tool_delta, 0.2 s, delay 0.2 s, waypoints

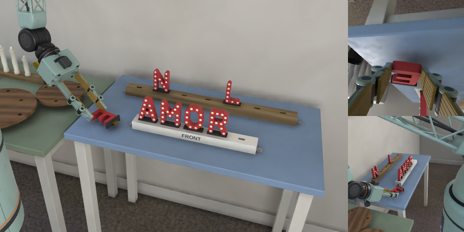R -274 694 1099, 66 61 -44, 56 -1 83, 57. Camera 1495, 1 54 84, 100 -3 0

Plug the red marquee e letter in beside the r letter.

R403526495515488601491
